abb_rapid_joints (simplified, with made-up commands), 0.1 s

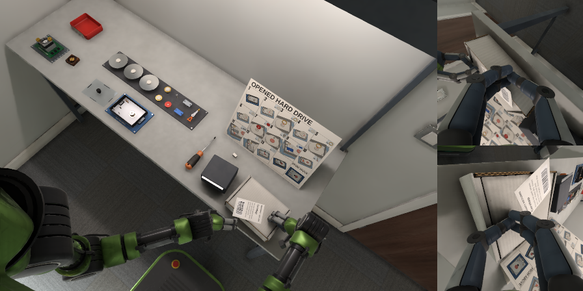R joints -2 9 79 1 -88 -85, 525 -115 930, 4 66 -75, 4 75 66, 0, tips 0 0 142, 12 6 146, -12 6 147. L joints -34 -15 99 -14 -71 -26, 418 1 912, 53 -53 -66, -14 72 -68, 0, tips 0 3 143, 12 -4 146, -12 -4 145. Torso joints 813. Base. Camera 205 -35 2034, 35 23 -91, 62 -78 5
T_ROB_R: MoveAbsJ [-1.5,9.1,79.4,1.3,-88.3,-85.0], v10, fine, tool0;
T_ROB_R: g_MoveTo 0.0;
T_ROB_R: Set_thumb [0.0,-0.1,142.0];
T_ROB_R: Set_index [11.5,6.3,146.4];
T_ROB_R: Set_middle [-11.5,5.7,147.0];
T_ROB_L: MoveAbsJ [-33.6,-15.0,98.9,-13.6,-70.6,-25.9], v10, fine, tool0;
T_ROB_L: g_MoveTo 0.0;
T_ROB_L: Set_thumb [0.0,3.5,143.2];
T_ROB_L: Set_index [11.5,-4.3,145.7];
T_ROB_L: Set_middle [-11.5,-4.3,145.4];
Set_torso [812.9];
Set_base [0.0,0.0,0.0];

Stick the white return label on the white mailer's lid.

T_ROB_R: MoveAbsJ [-1.4,9.3,78.5,1.8,-87.6,-85.3], v40, fine, tool0;
T_ROB_R: Set_thumb [0.0,-4.1,144.0];
T_ROB_R: Set_index [11.5,3.7,145.4];
T_ROB_R: Set_middle [-11.5,3.2,146.0];
T_ROB_L: MoveAbsJ [-32.1,-14.3,99.0,-13.1,-71.2,-27.7], v60, fine, tool0;
T_ROB_L: Set_thumb [0.0,4.6,143.7];
T_ROB_L: Set_index [11.5,-5.1,145.9];
T_ROB_L: Set_middle [-11.5,-4.6,145.4];
Set_base [-0.1,-0.1,0.0];
